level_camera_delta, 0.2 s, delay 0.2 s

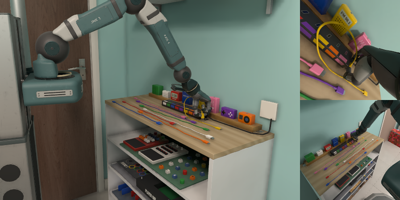R 246 362 1136, 7 99 -13, 88 0 48, 4, tips 18 33 106, 18 60 108, 6 45 64. Base. Camera 376, 0 24 97, 100 -1 0

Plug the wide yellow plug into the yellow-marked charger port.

R502489498500500500496t501506498i501494497m500500499 B500500500
